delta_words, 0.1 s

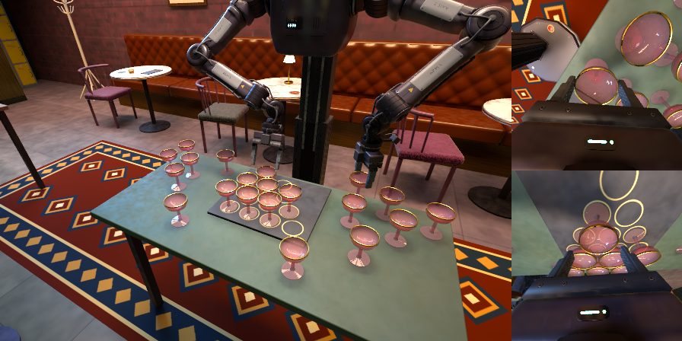R 24 517 868, -16 91 -39, 92 0 -40, 88. L 374 537 790, -1 100 0, 10 0 -99, 79. Base. Camera 1399, -1 53 85, 100 2 0

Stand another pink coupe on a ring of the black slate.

R left 20 up 21 away 20 tipnear 1 cw 4 tipleft 1 open 9 L left 36 up 16 away 6 ccw 5 close 10 B500500500
